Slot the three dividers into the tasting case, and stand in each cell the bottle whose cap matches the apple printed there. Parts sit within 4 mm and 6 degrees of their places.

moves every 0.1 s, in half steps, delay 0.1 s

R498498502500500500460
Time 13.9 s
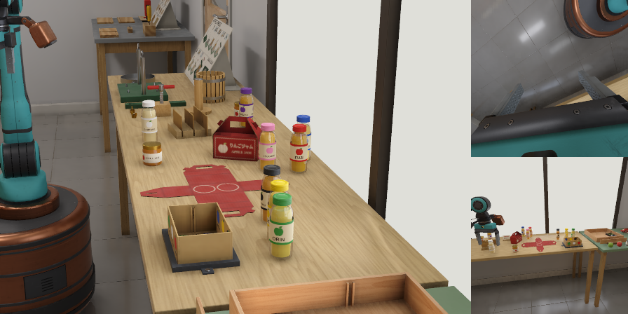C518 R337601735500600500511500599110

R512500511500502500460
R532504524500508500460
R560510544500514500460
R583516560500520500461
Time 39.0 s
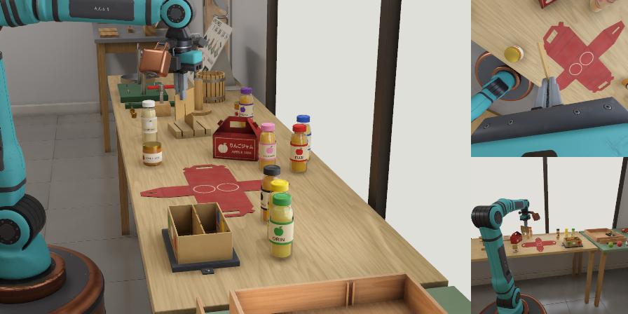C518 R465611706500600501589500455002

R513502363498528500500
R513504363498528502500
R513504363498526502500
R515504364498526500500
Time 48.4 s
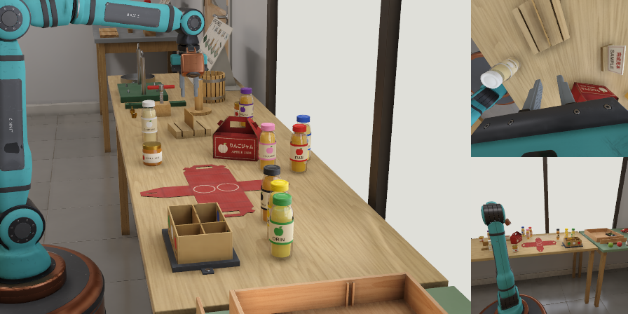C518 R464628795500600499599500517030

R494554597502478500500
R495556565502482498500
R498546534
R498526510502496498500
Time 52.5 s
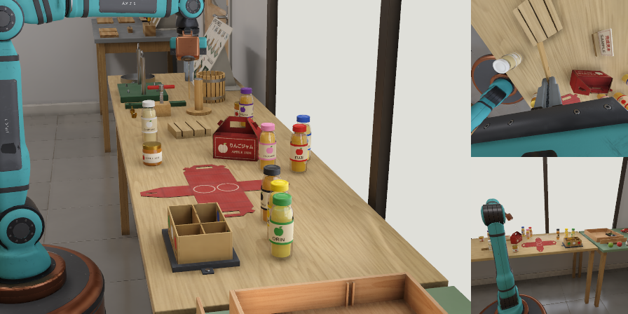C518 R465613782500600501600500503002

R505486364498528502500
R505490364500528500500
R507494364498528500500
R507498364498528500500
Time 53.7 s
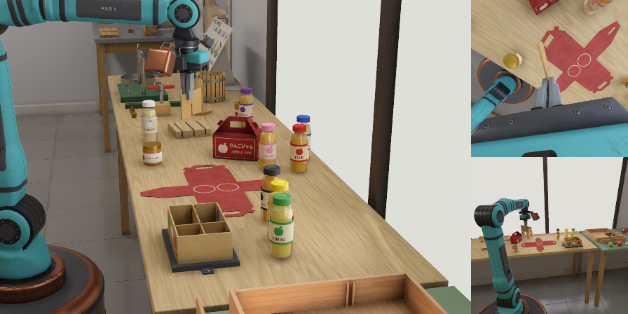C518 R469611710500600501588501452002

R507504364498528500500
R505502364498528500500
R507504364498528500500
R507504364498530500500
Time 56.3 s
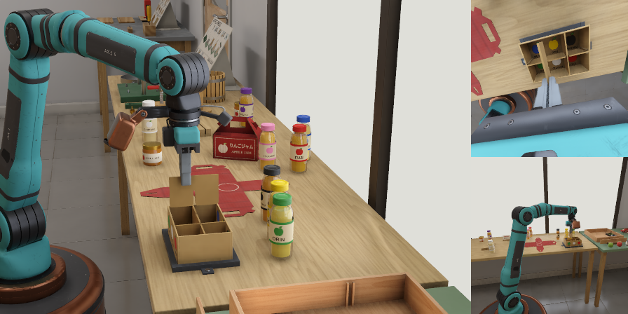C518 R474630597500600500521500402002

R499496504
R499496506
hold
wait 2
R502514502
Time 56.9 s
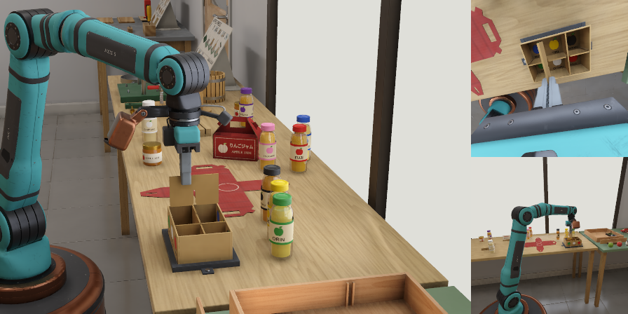C518 R475630598500600500521500402002

R505528503
R505538505
R501536504
R499540504
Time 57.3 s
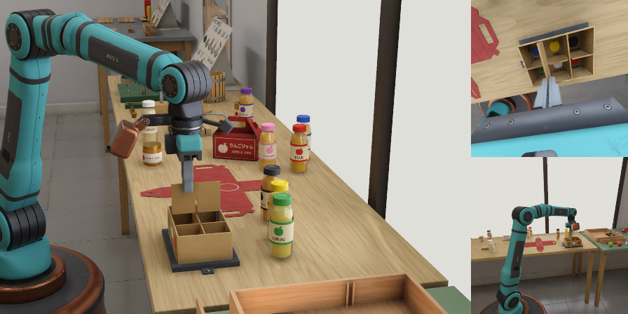C518 R476635598500600500521500402002

R498546502
R500546502
R498540502
R498540502
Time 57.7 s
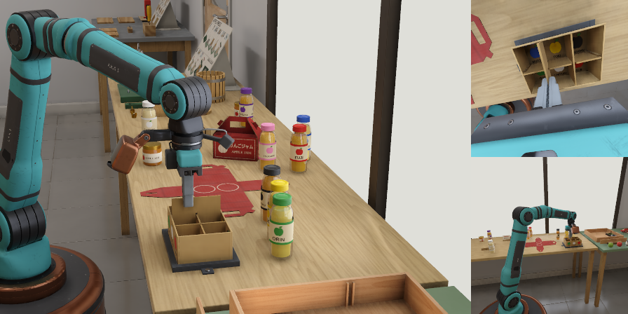C518 R475644598500600500521500402002

R498544502
R500538502
R500524502
R500508502
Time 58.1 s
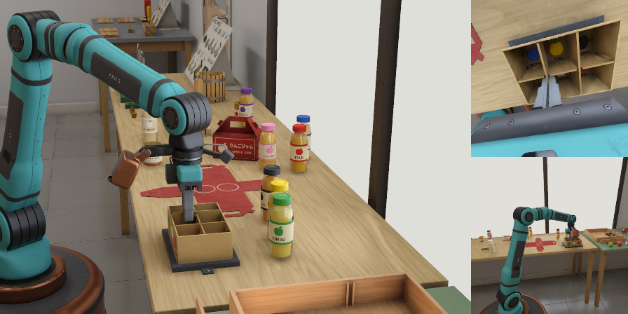C518 R476651598500600500521500402002

hold
hold
R497498503500500500528
hold
hold
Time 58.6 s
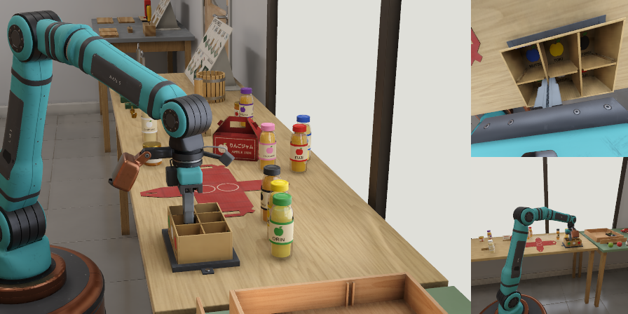C518 R475652598500600500521500402021

hold
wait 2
R500472502
R500444500500498500530
R511408498500488498500
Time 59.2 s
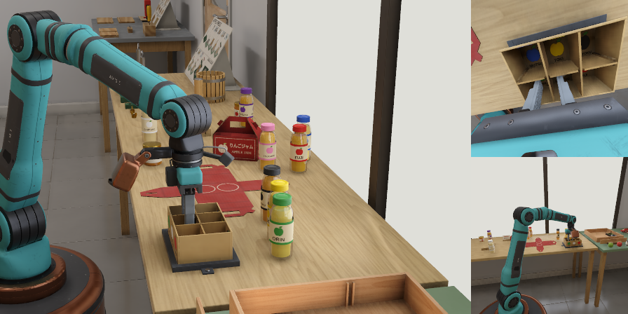C518 R475651598500600500521500402030

R526388494500476498500
R555390486500464500500
R581408480500458500500
R605438473500456500500
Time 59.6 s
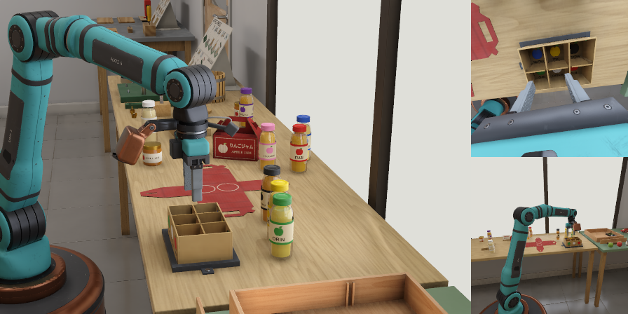C518 R482631596500600500536500407060

R620462468500456500500
R628480468500454500500
R628492468500454498500
R622498469500456498500
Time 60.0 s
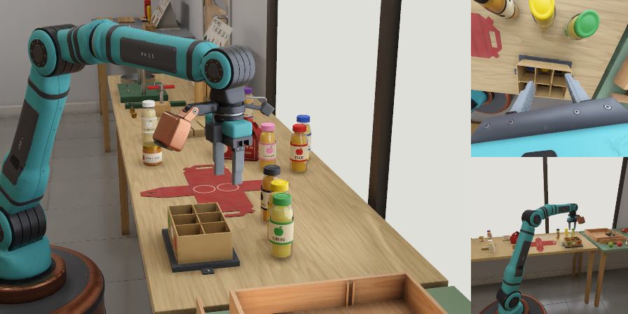C518 R500625591499600500557500418060

R611500472500462498500
R589500477500470498500
R561500485500478498500
R532498493
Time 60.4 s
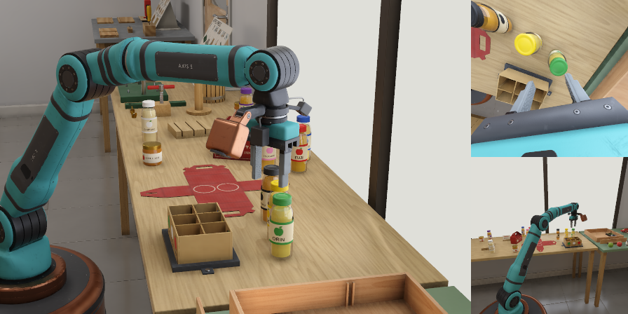C518 R522625585500600501577501436060

hold
R502496500498500500500
hold
hold
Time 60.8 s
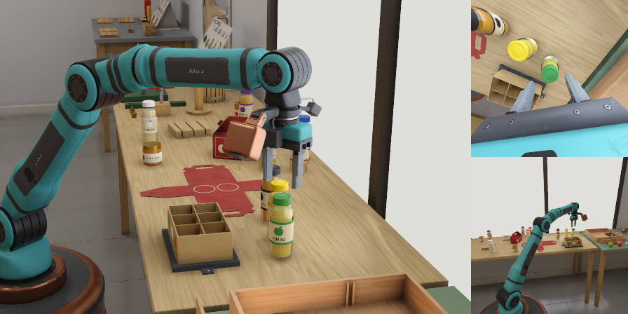C518 R525625585500600500579500439060

R499514504
R499530504
R499546504
R500552502
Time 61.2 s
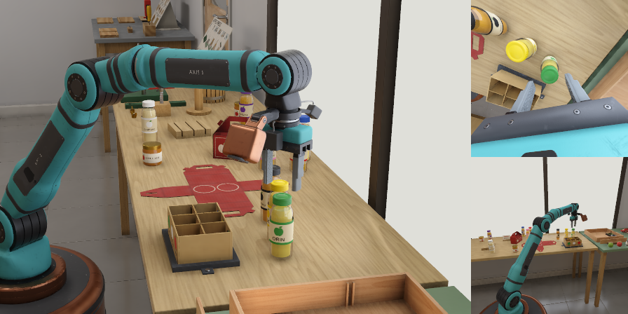C518 R525627585500600500579500438060

R498546502
R498534502
R497516503
hold
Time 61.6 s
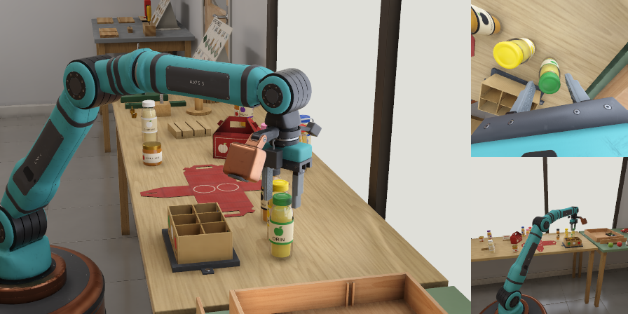C518 R525636585500600500579500438060

hold
R500496502500500500460
R500496502500500500460
R500498502500500500460
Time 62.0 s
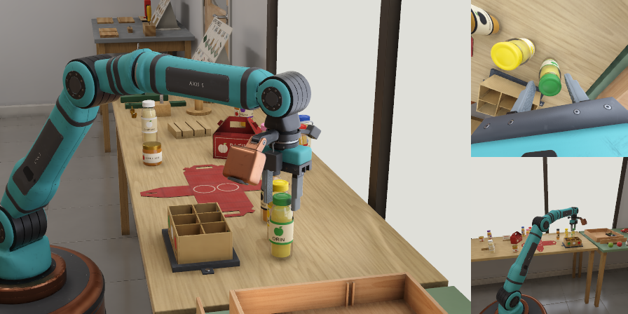C518 R525637585500600500579500438047

R498498502500500500490
R498498502500500500490
R498498502500500500490
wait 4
R498474502
R497446503
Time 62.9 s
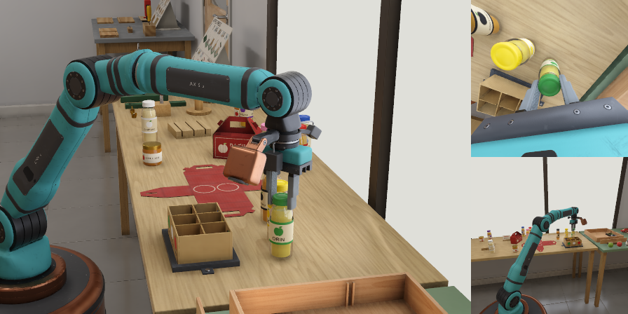C518 R525637585500600500579500438038

R493406505498498498500
R484380509
R471370512500496498500
R455372516500496500500
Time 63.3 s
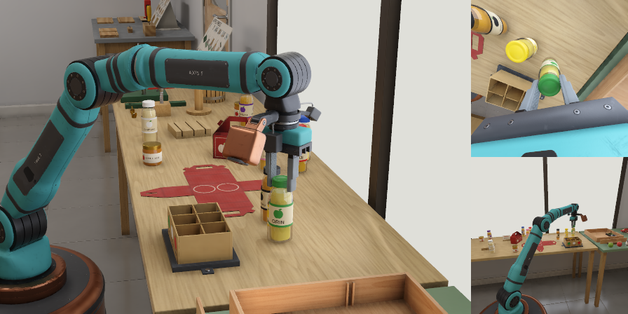C518 R523621585500600500579500439038

R437388524500496500500
R417402532500496500500
R399424538500496500500
R386446541500496500500
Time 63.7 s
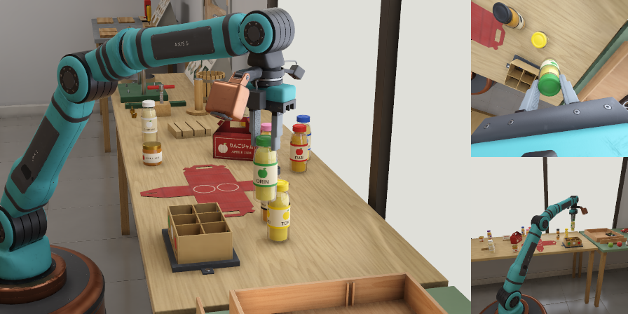C518 R512603590500600500581500441038

R379470544500496500500
R377486546500496500500
R378502548500496500500
R381518544498496500500
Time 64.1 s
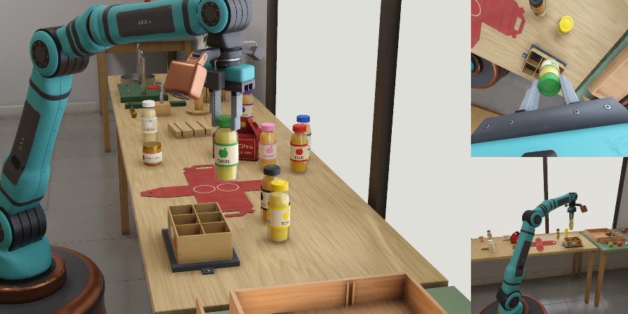C518 R493598596500600501582500443038

R397540538498496500500
R419556531500496502500
R450558519
R475546511
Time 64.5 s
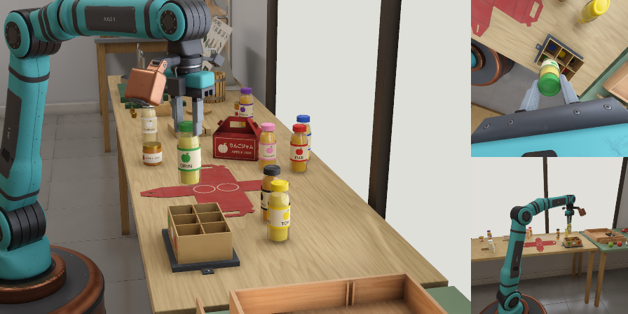C518 R474605603501600500584499445038

R490524506
R497506503
hold
hold
